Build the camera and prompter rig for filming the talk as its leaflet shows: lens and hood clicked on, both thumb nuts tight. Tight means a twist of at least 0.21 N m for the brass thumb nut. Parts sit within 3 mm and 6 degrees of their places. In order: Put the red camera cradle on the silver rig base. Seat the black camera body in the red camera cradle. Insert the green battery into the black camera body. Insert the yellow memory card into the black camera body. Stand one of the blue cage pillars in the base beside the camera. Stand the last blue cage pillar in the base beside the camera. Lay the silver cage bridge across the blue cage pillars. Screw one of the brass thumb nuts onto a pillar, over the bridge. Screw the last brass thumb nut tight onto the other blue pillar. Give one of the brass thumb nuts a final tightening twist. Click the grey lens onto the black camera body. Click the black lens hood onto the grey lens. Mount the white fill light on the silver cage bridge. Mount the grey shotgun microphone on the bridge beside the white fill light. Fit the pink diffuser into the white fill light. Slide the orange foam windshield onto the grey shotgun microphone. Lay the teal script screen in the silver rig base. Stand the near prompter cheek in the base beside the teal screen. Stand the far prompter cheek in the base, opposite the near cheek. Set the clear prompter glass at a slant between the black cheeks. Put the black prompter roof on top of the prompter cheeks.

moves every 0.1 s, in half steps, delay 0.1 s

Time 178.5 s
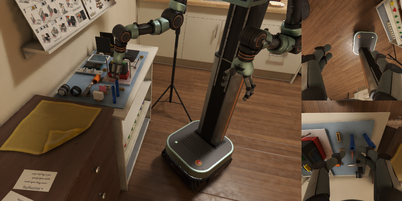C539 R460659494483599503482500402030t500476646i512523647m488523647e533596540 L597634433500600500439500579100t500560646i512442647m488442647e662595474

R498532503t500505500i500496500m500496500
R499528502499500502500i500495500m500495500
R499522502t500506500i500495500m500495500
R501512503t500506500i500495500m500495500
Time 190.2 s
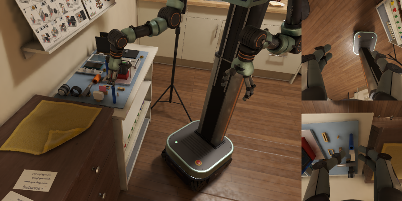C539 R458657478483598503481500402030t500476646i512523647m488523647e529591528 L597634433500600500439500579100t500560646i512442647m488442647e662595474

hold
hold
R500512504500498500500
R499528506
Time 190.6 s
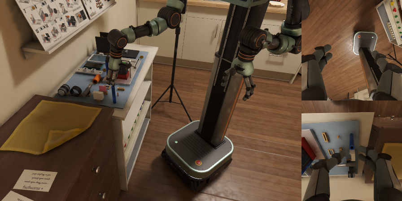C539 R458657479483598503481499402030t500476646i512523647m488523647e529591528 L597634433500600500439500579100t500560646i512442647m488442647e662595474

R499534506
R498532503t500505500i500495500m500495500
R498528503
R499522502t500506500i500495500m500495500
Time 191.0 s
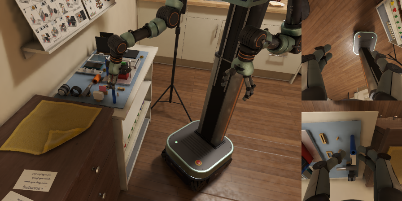C539 R457665480483598503482500402023t500479646i512520647m488520647e527590528 L597634433500600500439500579100t500560646i512442647m488442647e662595474

R499510502500500500500t500506500i500494500m500495500
R501502503t500505500i500495500m500495500
Rt500505500i500494500m500495500
Rt500505500i500494500m500495500
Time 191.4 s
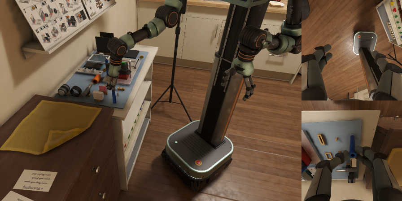C539 R457667480483598503482500402012t500485646i512515647m488514647e526589527 L597634433500600500439500579100t500560646i512442647m488442647e662595474

Rt500501500i500499500m500494500
R502498501t500503499i500497499m500498499
Rt500508496i500493497m500495497
R502496501t500513494i500490496m500493496
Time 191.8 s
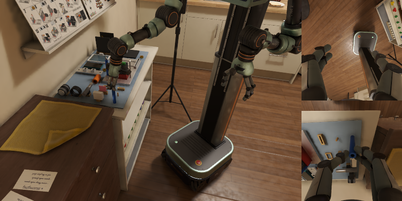C539 R457667480483598503482500402010t500486646i512514647m488512647e526589527 L597634433500600500439500579100t500560646i512442647m488442647e662595474

R502482501t500510496i500492497m500494498
R502470501i500492497
R502466501
R501470503t500510496i500491497m500494498
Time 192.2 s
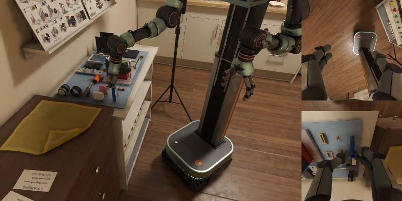C539 R457663480483598503482500402008t500487645i512513647m488511646e527590528 L597634433500600500439500579100t500560646i512442647m488442647e662595474

R501482503t500511495i500490496m500493497
Rt500512495i500489496m500492497
R502498501t500512495
Ri500488495
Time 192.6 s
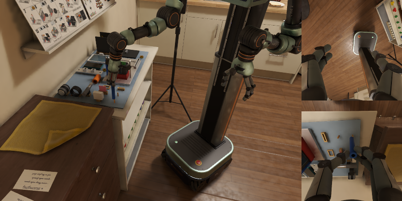C539 R457661480483598503482500402007t500488645i512513647m488511646e528590528 L597634433500600500439500579100t500560646i512442647m488442647e662595474

hold
hold
R502488517
R500478537
R502466561498500499500
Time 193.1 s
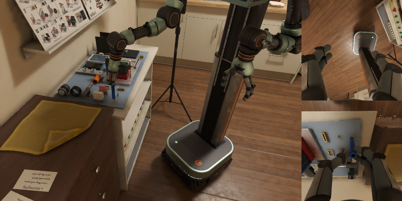C539 R457660481483598503482500402007t500488645i512513647m488511646e528591529 L597634432500600500439500579100t500560646i512442647m488442647e662595474

R505454576
R508446583499500497500
R512440585499500497500
R517436583499500497500
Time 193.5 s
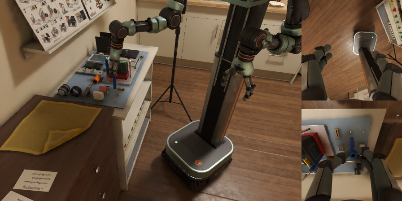C539 R458649498484599502482499402007t500488645i512513647m488511646e531597546 L597634433500600500439500579100t500560646i512442647m488442647e662595474

R522434583497500496500
R525434583
R526440581499502497500
R533444585499502497500
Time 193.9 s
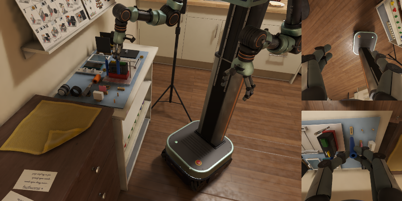C539 R462637513485599500482497402007t500488645i512513647m488511646e531597561 L597634433500600500439500579100t500560646i512442647m488442647e662595473

R537452585497500496500
R540472580
R541488574
R534500554
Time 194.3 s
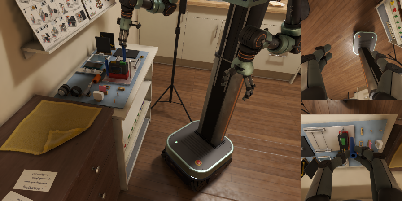C539 R469628530486599499482497402007t500488645i512513647m488511646e528589589 L597634433500600500439500579100t500560646i512442647m488442647e662595473

R524504532
R513502514
hold
R500498500
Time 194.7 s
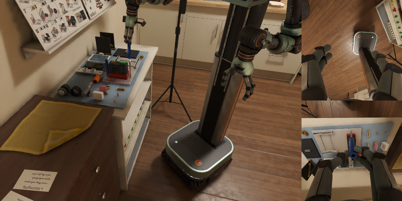C539 R475628539487599499482497402007t500488645i512513647m488511646e528580604 L597633433500600500439500579100t500560646i512442647m488442647e662595473

hold
hold
hold
R503502499501500498500
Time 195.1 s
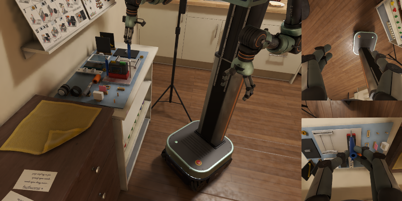C539 R474628539487599499482497402007t500488645i512513647m488511646e527580604 L597634433500600500439500579100t500560646i512442647m488442647e662595473

R503508499499502497500
R503510499
R503510502
R503510502
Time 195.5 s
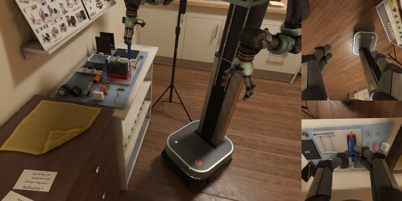C539 R474630539488599499481497402007t500488645i512513647m488511646e528581603 L597634433500600500439500579100t500560646i512442647m488442647e662595473

R502508501
R497506501501500498500
R496506500500500496500
R496508500
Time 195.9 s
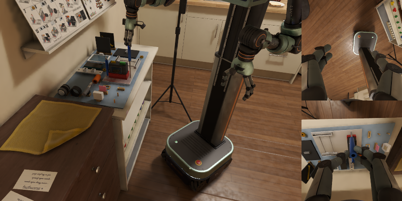C539 R474632539489599499481497402007t500488645i512513647m488511646e529582602 L597633433500600500439500579100t500560646i512442647m488442647e662595473

R497508501499500497500
R499512502
R502514501
R504508500
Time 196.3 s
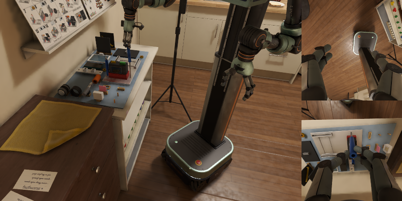C539 R473635539491600499481497402007t500488645i512513647m488511646e529583600 L597634433500600500439500579100t500560646i512442647m488442647e662595473

hold
hold
hold
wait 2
R503498499
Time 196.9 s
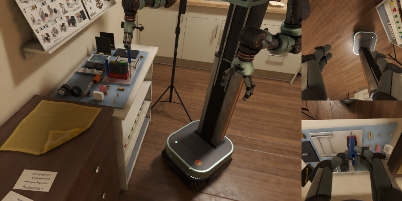C539 R473636539491600499481497402007t500488645i512513647m488511646e530584600 L597634433500600500439500579100t500560646i512442647m488442647e662595473

hold
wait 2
R505516498501500503500
R510538499500500504500
R510554499500500504500
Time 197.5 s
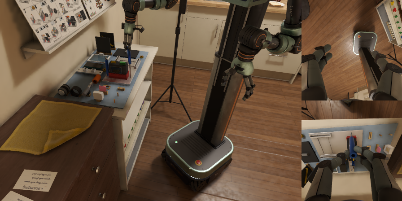C539 R474639539490600499481497402007t500488645i512513647m488511646e531585599 L597634433500600500439500579100t500560646i512442647m488442647e662595473

R507562499500500504500
R505566498
R503568499
R503560499
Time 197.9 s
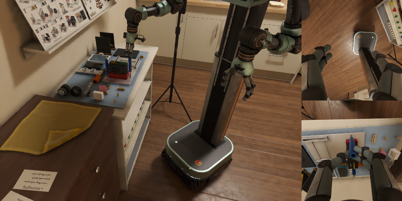C539 R475653538488599499481497402007t500488645i512513647m488511646e539591594 L597633433500600500439500579100t500560646i512442647m488442647e662595473

R503550499
R502536501
R503522499
hold
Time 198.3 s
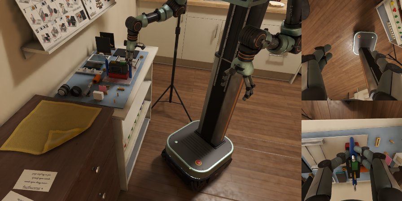C539 R475664538488599499481497402007t500488645i512513647m488511646e543594589 L597634433500600500439500579100t500560646i512442647m488442647e662595473

R503500499
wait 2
Rt500506498i500493498m500497499
Rt500499500i500499500m500499500
R502498501t500499500i500502500m500502500
R502494501t500498500i500503500m500503500
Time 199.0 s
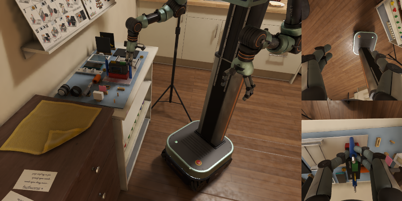C539 R475664538488599499481497402008t500487645i512513647m488511646e543594589 L597634433500600500439500579100t500560646i512442647m488442647e662595473

R504480500t500497500i500504500m500504500
R504460500t500501500i500499500m500499500
R504444500t500493500i500507500m500508500
R503436502t500484500i500515500m500516500
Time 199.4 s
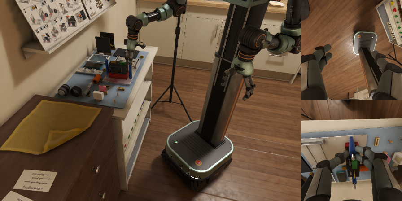C539 R475660538488599499481497402014t500485646i512516647m488514647e542593591 L597634433500600500439500579100t500560646i512442647m488442647e662595473

R497432498t500481500i500517500m500519500
R487436495
R476464489
R470496488
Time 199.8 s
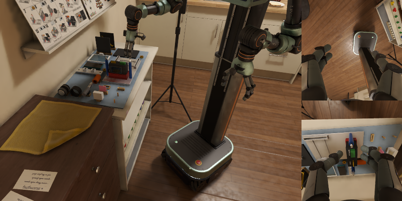C539 R474646538488599499481496402047t500468646i512531647m488531647e537589595 L597633433500600500439500579100t500560646i512442647m488442647e662595473

R488524493
R511538501
R525536509
R525524509
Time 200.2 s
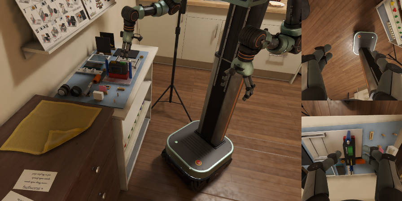C539 R472651537489599499481497402051t500465646i512533647m488534647e538592592 L596634433500600500439500579100t500560646i512442647m488442647e662595473

R515512506
hold
hold
hold
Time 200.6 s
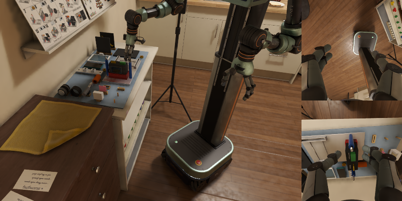C539 R474654538488599499481497402051t500465646i512533647m488534647e540592592 L597633433500600500439500579100t500560646i512442647m488442647e662595473

hold
B500499500
B503492503
B509478507
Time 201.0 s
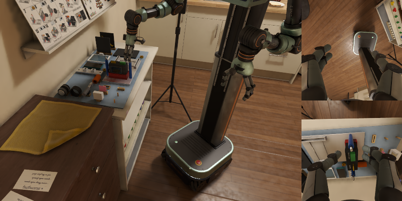C539 R474654538488599499481497402051t500465646i512533647m488534647e539592592 L597634433500600500439500579100t500560646i512442647m488442647e662595474

B515463511
B518454514
B520450515
B519452515
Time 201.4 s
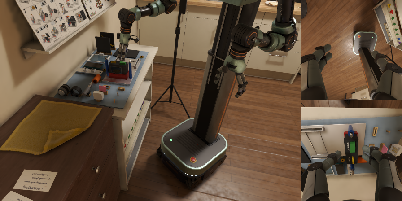C539 R459653542488599498484497401051t500465646i512533647m488534647e519592600 L585634441500600500436500577100t500560646i512442647m488442647e645595487

B516460513
B511474508
hold
hold
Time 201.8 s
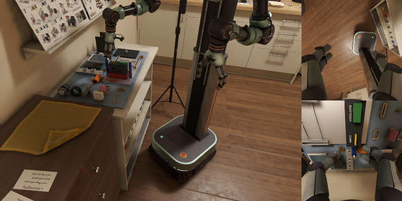C539 R443654546489599498487496401051t500465646i512533647m488534647e506592604 L572633449501600500434501575100t500560646i512442647m488442647e636595493

hold
hold
hold
hold
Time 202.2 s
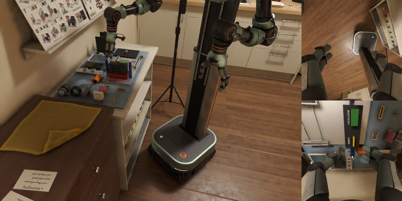C539 R445653544488599498488497401051t500465646i512533647m488534647e506592604 L575634448500600500434500575100t500560646i512442647m488442647e636595493

hold
hold
hold
hold
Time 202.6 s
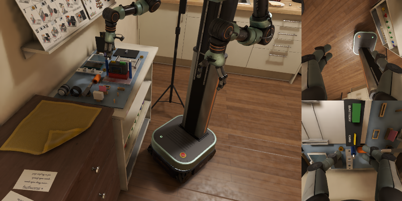C539 R444654545488599498487497401051t500465646i512533647m488534647e506592604 L573633449500600500434500575100t500560646i512442647m488442647e635595493

R489508503
R471524507502502501500
R448538510503504504500
R436548512503506506500
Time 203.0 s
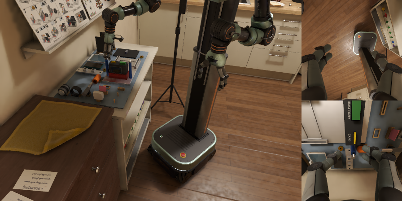C539 R441656546488599499487497401051t500465646i512533647m488534647e504592602 L574633448500600500434500575100t500560646i512442647m488442647e635595493

R427554516505506507500
R423554519505506507500
R429550520503506506500
R438546520502504505500
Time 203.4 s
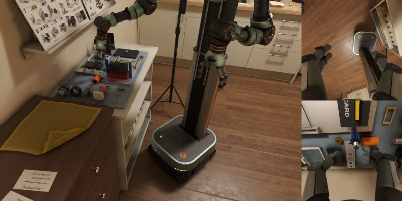C539 R425667549484599502483499402051t500465646i512533647m488534647e498593593 L573634448500600500434500575100t500560646i512442647m488442647e635595493

R456534517
R473520512
R489508508
hold
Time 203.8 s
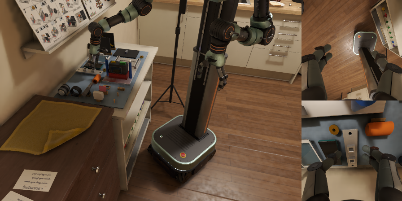C539 R415676552482598503481500402051t500465646i512533647m488534647e491592587 L573634448500600500434500575100t500560646i512442647m488442647e635595493

hold
hold
hold
R492510502502500501500
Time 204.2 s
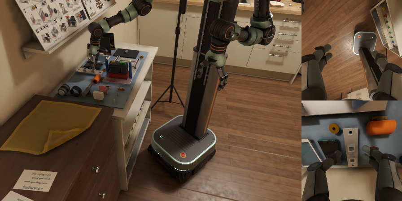C539 R414676553482598503481500402051t500465646i512533647m488534647e491592586 L573634448500600500434500575100t500560646i512442647m488442647e636595493

R482522504
R474532506
R474536506
R482534504
